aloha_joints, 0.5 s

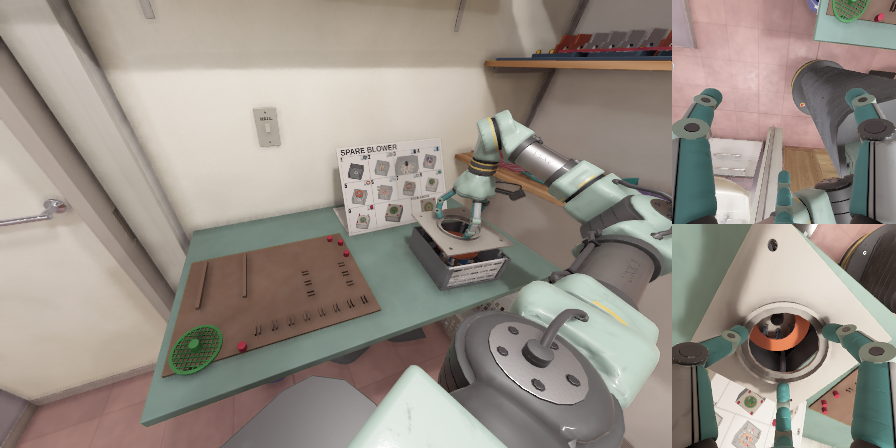R joints 85 104 -68 91 -139 136 47, 236 -664 163, 0 0 -100, 35 94 0, 95, tips 0 -53 147, 49 27 146, -49 27 147. L joints 130 54 -83 117 -108 148 -65, 319 265 347, 0 0 -100, 22 -98 0, 142, tips 0 82 147, 71 -41 147, -71 -41 147. Torso joints 330. Base. Head -42 36. Camera 88 -60 530, 60 -54 -59, -67 -74 0
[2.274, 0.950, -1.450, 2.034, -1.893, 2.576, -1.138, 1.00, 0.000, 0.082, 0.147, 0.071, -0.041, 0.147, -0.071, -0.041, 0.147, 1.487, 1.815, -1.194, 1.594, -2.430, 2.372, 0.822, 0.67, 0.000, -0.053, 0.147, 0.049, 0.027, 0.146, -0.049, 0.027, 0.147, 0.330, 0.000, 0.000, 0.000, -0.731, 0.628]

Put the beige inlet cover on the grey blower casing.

[2.275, 0.951, -1.451, 2.033, -1.894, 2.577, -1.140, 1.00, 0.000, 0.082, 0.147, 0.071, -0.041, 0.147, -0.071, -0.041, 0.147, 1.519, 1.850, -1.298, 1.565, -2.368, 2.245, 0.844, 0.56, 0.000, -0.026, 0.142, 0.011, 0.006, 0.136, -0.009, 0.006, 0.136, 0.329, 0.000, 0.000, 0.000, -0.731, 0.628]
